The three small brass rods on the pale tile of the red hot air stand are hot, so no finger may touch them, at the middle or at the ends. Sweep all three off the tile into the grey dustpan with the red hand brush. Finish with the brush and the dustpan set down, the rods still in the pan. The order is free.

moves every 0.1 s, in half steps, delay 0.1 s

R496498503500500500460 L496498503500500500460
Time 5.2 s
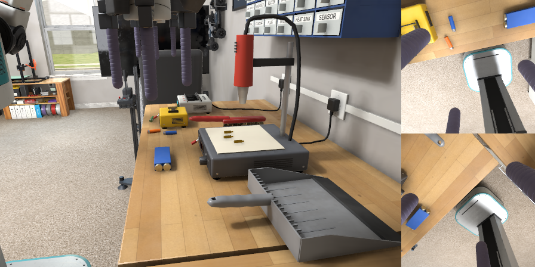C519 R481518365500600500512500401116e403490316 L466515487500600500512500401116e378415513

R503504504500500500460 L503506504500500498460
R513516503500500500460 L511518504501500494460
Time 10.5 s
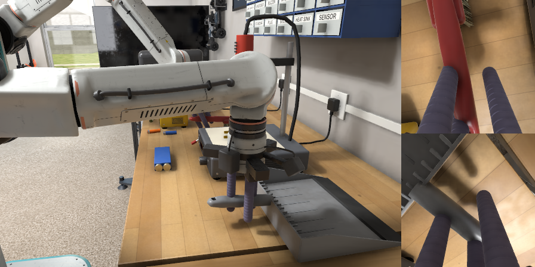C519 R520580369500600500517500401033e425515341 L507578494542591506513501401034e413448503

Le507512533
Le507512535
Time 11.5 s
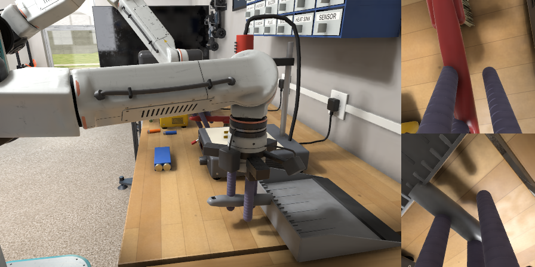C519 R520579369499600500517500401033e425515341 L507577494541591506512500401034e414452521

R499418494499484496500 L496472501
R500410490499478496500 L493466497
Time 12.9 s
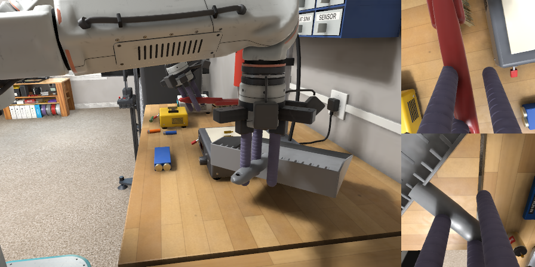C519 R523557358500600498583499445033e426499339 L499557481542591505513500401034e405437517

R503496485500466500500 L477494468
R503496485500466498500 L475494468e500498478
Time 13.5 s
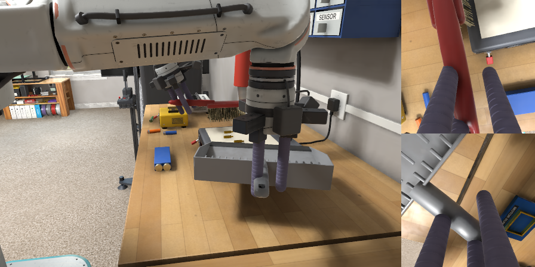C519 R525557352500600497598500483033e426497340 L491557470542591505513500401034e402434509

R502498487502468498500 L477498468e502504481
R500502488502474500500 L477498468
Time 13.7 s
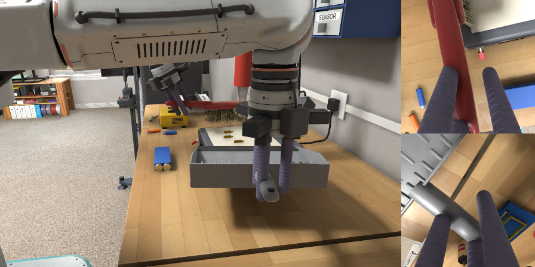C519 R526557350501600496600499496033e427497340 L489557466542591505513500401034e401433505

R500506492502478500500 L476498470
R499512496500486500500 L477496470
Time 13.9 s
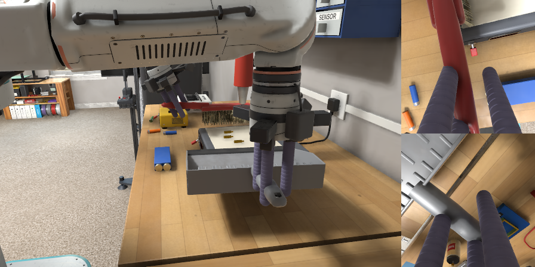C519 R526558349501600497600499506033e426497340 L487557462542591505512500401034e401433504

R496516499500492500500 L478496472
R496512501 L484496481
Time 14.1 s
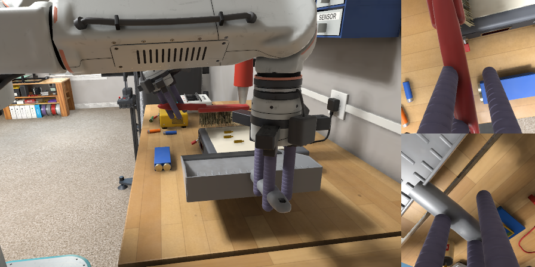C519 R526560348501600496599499511033e427497340 L484557459542591505513500401034e400432501

R496506501504498501500 L489498488
L493496495
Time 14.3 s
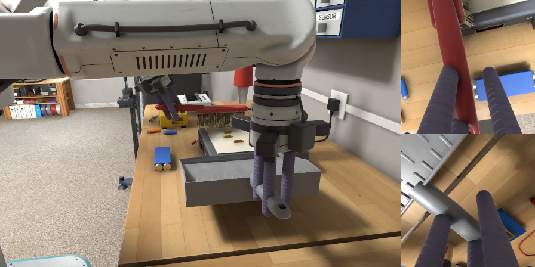C519 R526562348501600497599500512033e427498340 L483557457542591505513500401034e399431498

R496496503500500500500
hold
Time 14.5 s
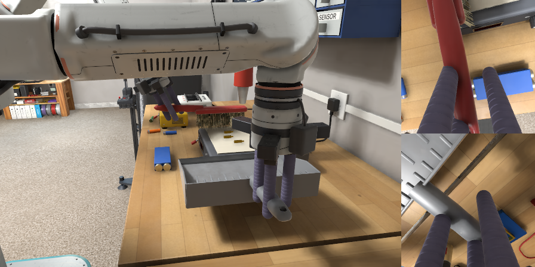C519 R526563348500600497599500513033e427499341 L482557456541591505512500401034e399431498

hold
Le511510504
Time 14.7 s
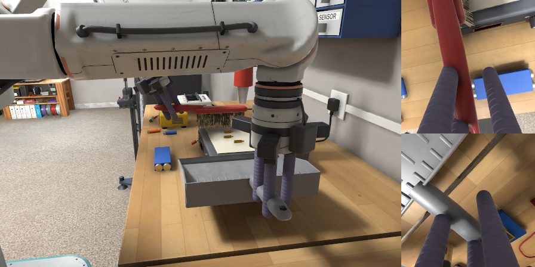C519 R526562348500600497599500513033e427498341 L482557456541591505512500401034e399431498

Le516514519
R496496503 Le523520532
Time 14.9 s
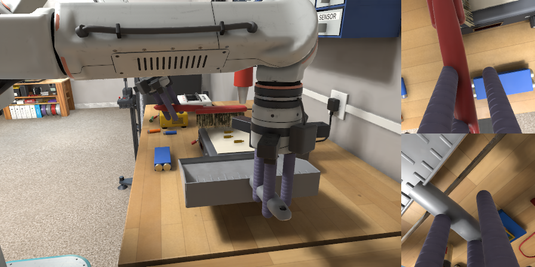C519 R526562348500600497599500513033e427498341 L482557456542591505512500401034e399431499

R496496503 L498498502e526524539
Le527526541
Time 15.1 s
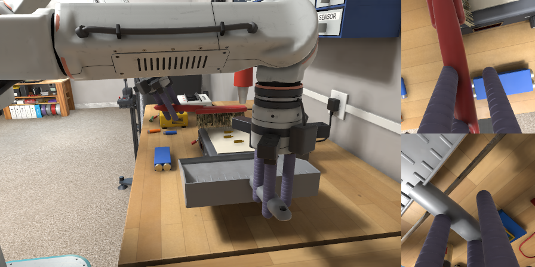C519 R526562348500600497599500513033e427498341 L482557456542591505512500401034e401433503

Le527530541
Le525532544
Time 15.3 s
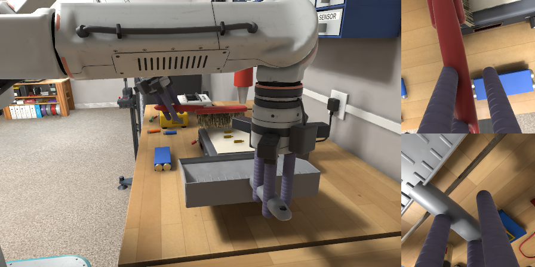C519 R526562348500600497599500513033e427498341 L483557456542591505512500401034e404435508

Le525536544
Le525538542
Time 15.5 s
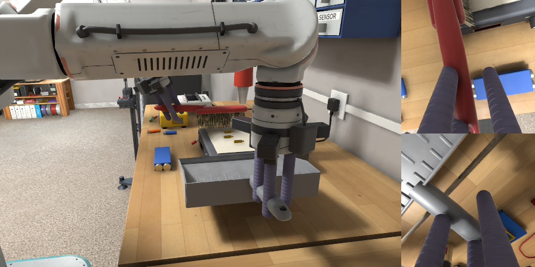C519 R526563348500600497599500513033e427498341 L483557456542591505513500401034e406438513

Le525542540
Le525544540
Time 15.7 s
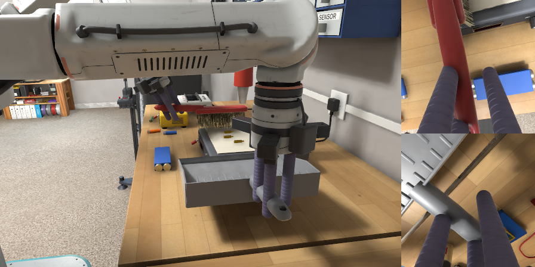C519 R526563348500600497599500513033e427498341 L483557456542591505512500401034e408442518

Le524546538
Le521544532
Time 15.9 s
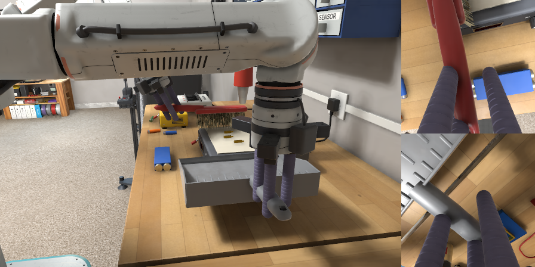C519 R526562348500600497599500513033e427499341 L483557456542591505513500401034e410446523

L498502500
L499508494
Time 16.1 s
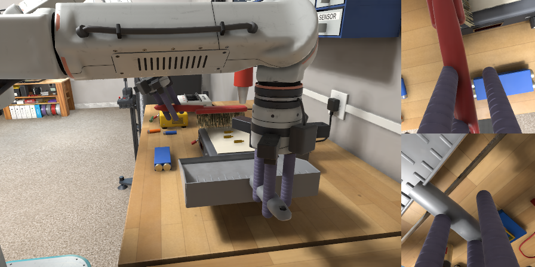C519 R526563348500600497599500513033e427498341 L483557456542591505513500401034e412450527

L498510480
L501510467e516518466
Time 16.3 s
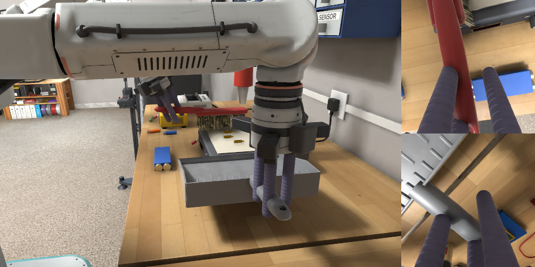C519 R526562348500600497599500512033e427498341 L483559455541591505512500401034e413451527

L504506450e519524453
L507502435e519522441
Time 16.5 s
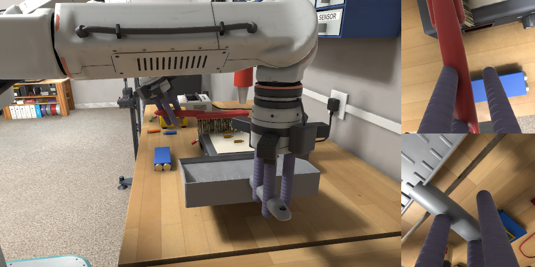C519 R526563348500600497599500512033e427498341 L483560450542591505513500401034e414453523

L505498425500500498500e517522435
L505498423
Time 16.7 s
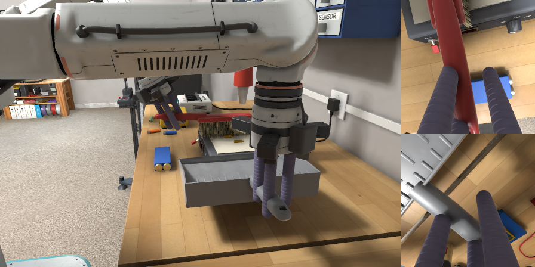C519 R526562348500600497599500512033e427498341 L484560442542591506513500401034e416454517

L507498425
L507498425e511532434
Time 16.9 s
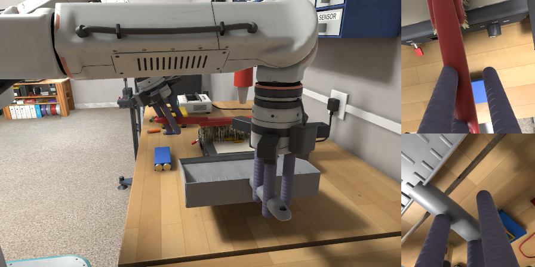C519 R526563348500600497599500512033e427498341 L485561434542590506513500401034e417456509

L507496425e510538439
L508498429500502498500
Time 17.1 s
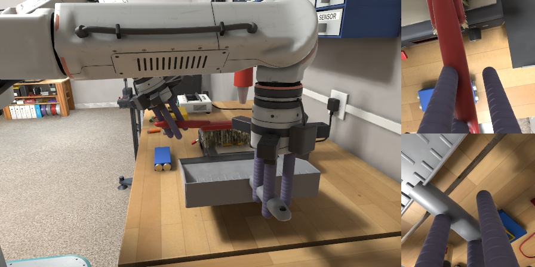C519 R526563348500600497599500512033e427498341 L486560425542590506513501401034e418459502

L506496431
L503496436498504498500
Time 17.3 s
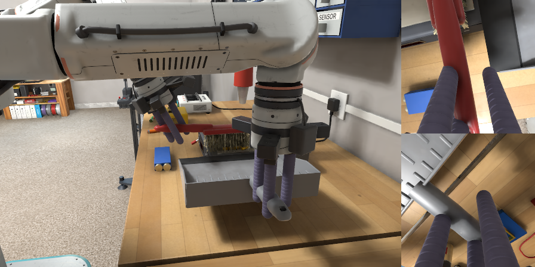C519 R526563348500600497599500512033e427499341 L488560417542590506513501401034e418462495

L504496440498506498500e508546458
L505496444500508498500e508552462
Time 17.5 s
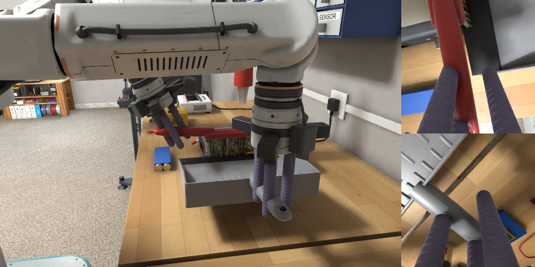C519 R526563348500600497599500512033e427499341 L488560410543590505512500401034e418464489

L504498448
L502496451498506500500
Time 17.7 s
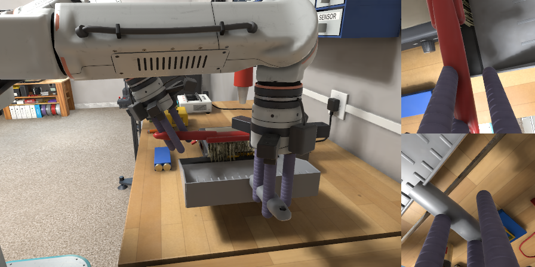C519 R526562348500600497599500512033e427498341 L489560404543590505509501400034e419469485

L500496459e500538469
L499494476498504500500e505536485
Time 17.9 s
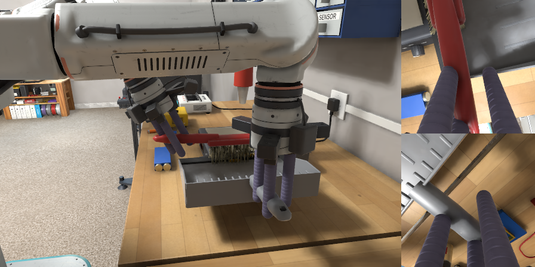C519 R526563348500600497599500512033e427498341 L490560398543590504508501400034e418471480

L498486502e508518509
L495478527498498500500e510500527
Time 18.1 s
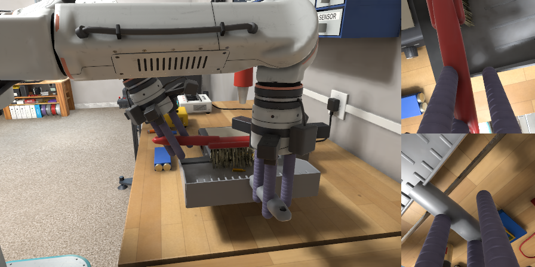C519 R526563348500600497599500512033e427498341 L490559396543590503506501400034e418475478

L493478555498494500500
L491480577500494498500
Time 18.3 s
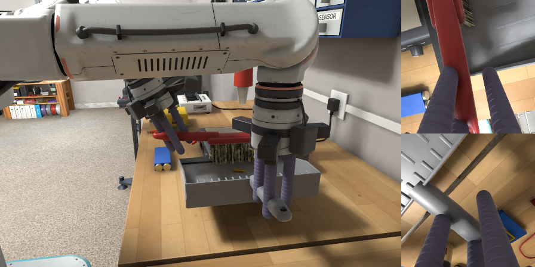C519 R526563348500600497599500513033e427498341 L489557399542591503508500400034e419474482

L487488595502494498500e508468570
L486494603502494498500e506474580
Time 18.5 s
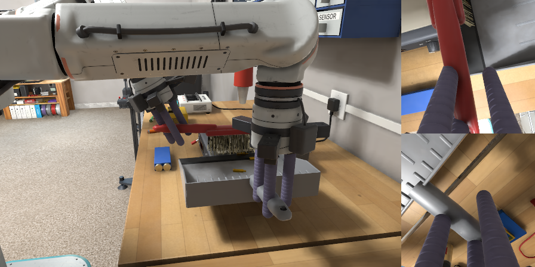C519 R526562348500600497599500512033e427498341 L488556409543590504510499400034e420469489

L485498607e498466578
L485498607500498500500
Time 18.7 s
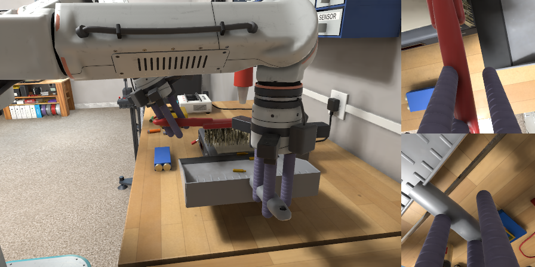C519 R526562348500600497599500512033e427498341 L487556420543590505512500401034e420465499

L485498605
L485498605e490484582
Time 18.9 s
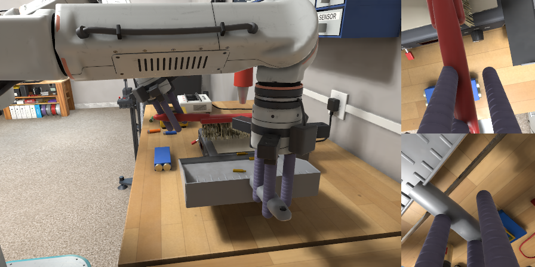C519 R526563348500600497599500512033e427499341 L486556432542590504512499401034e419461509

L484498603e490492580
L486498593e486494570
